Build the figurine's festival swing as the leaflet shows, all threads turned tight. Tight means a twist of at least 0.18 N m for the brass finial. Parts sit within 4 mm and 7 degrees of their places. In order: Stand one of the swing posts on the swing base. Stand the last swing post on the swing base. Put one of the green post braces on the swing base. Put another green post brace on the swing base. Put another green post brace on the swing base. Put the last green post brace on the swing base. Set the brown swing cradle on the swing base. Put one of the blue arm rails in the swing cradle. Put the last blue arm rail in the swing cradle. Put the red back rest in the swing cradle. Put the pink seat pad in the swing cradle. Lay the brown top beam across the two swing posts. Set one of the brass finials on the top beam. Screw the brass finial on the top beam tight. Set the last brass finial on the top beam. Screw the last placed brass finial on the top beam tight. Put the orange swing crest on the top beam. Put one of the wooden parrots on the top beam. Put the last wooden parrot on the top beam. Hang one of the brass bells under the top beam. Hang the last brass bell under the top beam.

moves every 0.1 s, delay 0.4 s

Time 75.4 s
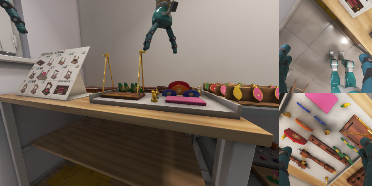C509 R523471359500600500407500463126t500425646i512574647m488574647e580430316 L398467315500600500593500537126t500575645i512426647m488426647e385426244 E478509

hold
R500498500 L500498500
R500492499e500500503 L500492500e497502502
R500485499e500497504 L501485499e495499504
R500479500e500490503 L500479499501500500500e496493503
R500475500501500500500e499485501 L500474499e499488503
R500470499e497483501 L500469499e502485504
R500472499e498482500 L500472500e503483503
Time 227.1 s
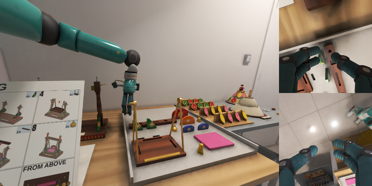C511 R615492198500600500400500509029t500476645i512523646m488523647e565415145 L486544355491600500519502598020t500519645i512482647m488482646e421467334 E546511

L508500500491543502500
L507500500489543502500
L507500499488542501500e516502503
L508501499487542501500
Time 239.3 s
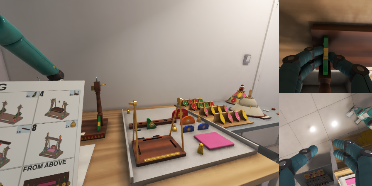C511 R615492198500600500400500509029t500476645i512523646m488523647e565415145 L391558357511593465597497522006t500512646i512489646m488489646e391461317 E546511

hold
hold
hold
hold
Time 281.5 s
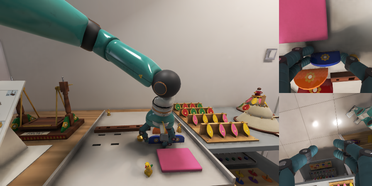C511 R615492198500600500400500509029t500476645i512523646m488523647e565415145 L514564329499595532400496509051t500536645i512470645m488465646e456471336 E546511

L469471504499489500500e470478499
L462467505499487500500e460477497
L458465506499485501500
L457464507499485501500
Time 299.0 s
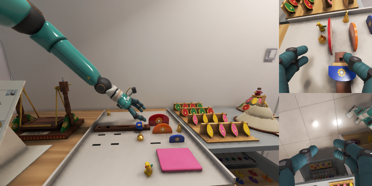C511 R615492198500600500400500509029t500476645i512523646m488523647e565415145 L502552362577561518506522403067t500543645i512459646m488458647e412461329 E546511

L490500490498505491500
L491500491498504493500
L494499493498503494500
L497499496
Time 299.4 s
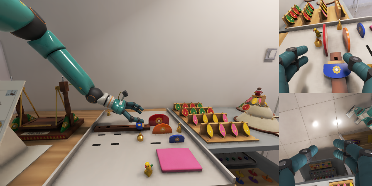C511 R615492198500600500400500509029t500476645i512523646m488523647e565415145 L499552359589544512503519402067t500543645i512459646m488458647e411464330 E546511

L499500498499501499500
hold
hold
hold
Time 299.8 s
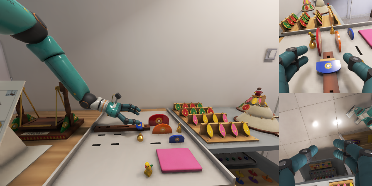C511 R615492198500600500400500509029t500476645i512523646m488523647e565415145 L495552355594534505499516401067t500543645i512459646m488458647e411467330 E546511

L501507501
L503513501
L504517500e503515503
L504516500e501516502
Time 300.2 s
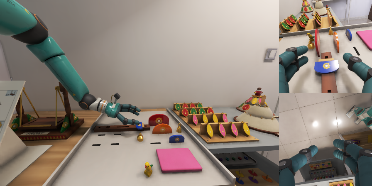C511 R615492198500600500400500509029t500476645i512523646m488523647e565415145 L495552354594533504499515401067t500543645i512459646m488458647e411467330 E546511

L502513500
L502508501
L501507500
L501506500
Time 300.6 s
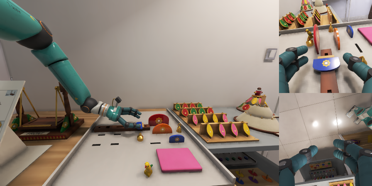C511 R615492198500600500400500509029t500476645i512523646m488523647e565415145 L496557355594533504499515401067t500543645i512459646m488458647e413471332 E546511

L501504500
hold
hold
hold
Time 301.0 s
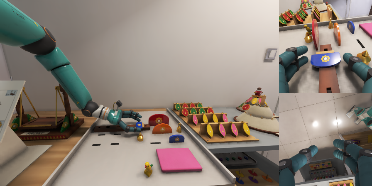C511 R615492198500600500400500509029t500476645i512523646m488523647e565415145 L497561355594533504499515401067t500543645i512459646m488458647e414475332 E546511

Lt500491500i500509500m500508500
Lt500498500i500501500m500501500
Lt500494500i500505500m500505500
Lt500495500i500505500m500505500
Lt500495500i500505500
Lt500501500i500505500m500500499
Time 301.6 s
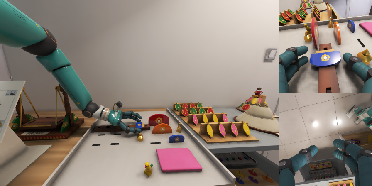C511 R615492198500600500400500509029t500476645i512523646m488523647e565415145 L497562355594533504499515401064t500541645i512460646m488460647e415476333 E546511

Lt500497499i500501500m500503499
Lt500492499i500504500m500507499
Lt500486498i500507499m500511499
Lt500486498i500508499m500512499
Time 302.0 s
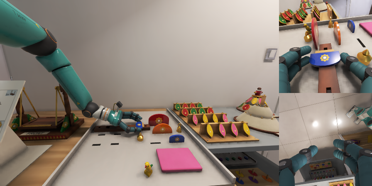C511 R615492198500600500400500509029t500476645i512523646m488523647e565415145 L497562355594533504499515401055t500536646i512466646m488463647e415476333 E546511

Lt500487497i500507498m500515498
Lt500487497i500505499m500518497
hold
Li500502500
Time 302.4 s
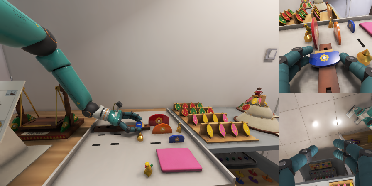C511 R615492198500600500400500509029t500476645i512523646m488523647e565415145 L497562355594533504499515401051t500534645i512470646m488462647e415476333 E546511

hold
Lt500489498m500516498
hold
Lt500490498i500499500
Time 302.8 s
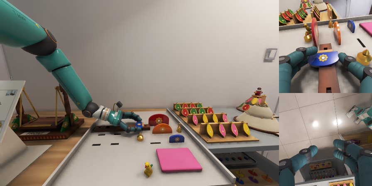C511 R615492198500600500400500509029t500476645i512523646m488523647e565415145 L497562355594533504499515401045t500532645i512478645m488461647e415476333 E546511

hold
L500497500
L500493500t500491498
L500486500
L499481500
L496475500t500490498m500517497
L495471499
L496471499
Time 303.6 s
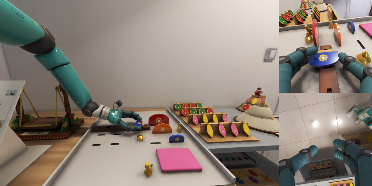C511 R615492198500600500400500509029t500476645i512523646m488523647e565415145 L497560355594533504499515401046t500532645i512477645m488461647e414475332 E546511

L497476500
L498484500
L499493500
hold
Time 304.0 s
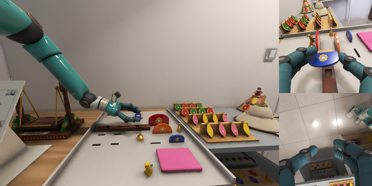C511 R615492198500600500400500509029t500476645i512523646m488523647e565415145 L495549355594533504499515401046t500532645i512477645m488461647e408467329 E546511

hold
L500499511503496503500
L500498521506493506500
L500497524507492507500
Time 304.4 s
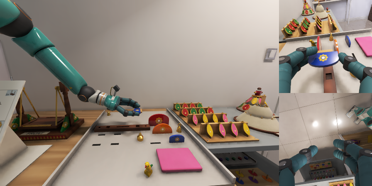C511 R615492198500600500400500509029t500476645i512523646m488523647e565415145 L495543354594533504499515401046t500532645i512477645m488461647e404463326 E546511

L499498522506492508500
L497498521505492508500
L496497520505492508500
L495497518504493508500
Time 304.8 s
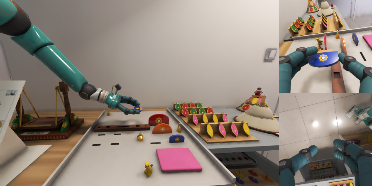C511 R615492198500600500400500509029t500476645i512523646m488523647e565415145 L495543360592538512504521402046t500532645i512477645m488461647e403462326 E546511

L495497516503494509500
L494497515502494509500
L493496514502494509500
L492496512501494509500
